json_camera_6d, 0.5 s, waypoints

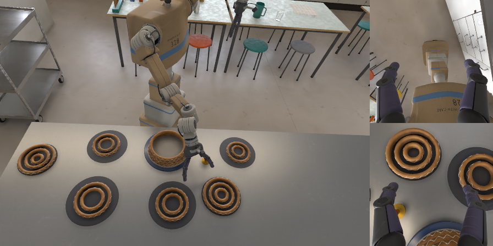R 63 224 1006, 22 92 33, -87 34 -36, 126, tips 0 -75 146, 0 73 147. L 277 -520 1207, -7 64 77, -42 68 -60, 126, tips 0 75 146, 0 -74 147. Base. Camera 994, 8 -63 -77
{"right": {"position": [0.063, 0.224, 1.006], "rotation": [0.441, 0.211, -0.872, -0.870, 0.337, -0.359], "gripper": 0.126, "thumb": [0.000, -0.075, 0.146], "index": [0.000, 0.073, 0.147]}, "left": {"position": [0.277, -0.520, 1.207], "rotation": [0.903, 0.366, -0.226, -0.425, 0.677, -0.601], "gripper": 0.126, "thumb": [0.000, 0.075, 0.146], "index": [0.000, -0.074, 0.147]}, "base": [0.000, 0.000, 0.000]}

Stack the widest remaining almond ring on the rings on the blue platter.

{"right": {"position": [0.064, 0.222, 1.007], "rotation": [0.442, 0.207, -0.873, -0.870, 0.336, -0.361], "gripper": 0.126, "thumb": [0.000, -0.074, 0.146], "index": [0.000, 0.073, 0.147]}, "left": {"position": [0.278, -0.522, 1.209], "rotation": [0.903, 0.365, -0.227, -0.425, 0.675, -0.603], "gripper": 0.126, "thumb": [0.000, 0.075, 0.146], "index": [0.000, -0.074, 0.147]}, "base": [0.023, -0.041, 0.054]}
